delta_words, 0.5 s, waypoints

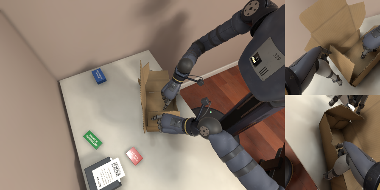R 153 759 422, 5 100 7, -64 9 -76, 68, tips 16 -8 123, 15 106 124, 6 44 74, -10 40 66, -21 39 60. L 99 662 252, -12 98 19, 94 17 -30, 72, tips 15 12 123, 16 -105 124, 6 -43 74, -10 -40 66, -21 -39 60. Base. Camera 776, 0 85 52, 100 0 0

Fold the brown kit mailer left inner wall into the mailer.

R right 3 down 14 away 4 tipaway 3 tipright 3 close 15t500500500i503486504m500500499r500500499l501500500 L down 27 away 21 tipnear 5 cw 18 tipleft 7 close 1t500500501i500500499m500500500r500500500l500500500 B500500500
